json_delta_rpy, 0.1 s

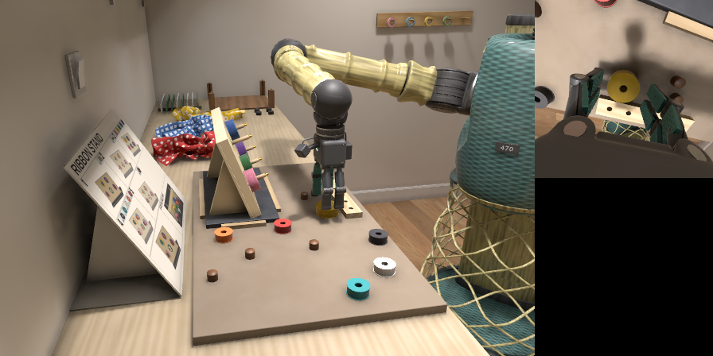R 693 -264 844, 0 -1 -100, -65 -76 1, 72. Base. Camera 1474 235 1262, -70 -61 -37, -65 76 -2

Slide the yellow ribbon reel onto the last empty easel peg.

{"arm": {"position": {"x": 0.3, "y": -0.3, "z": -7.2}}}
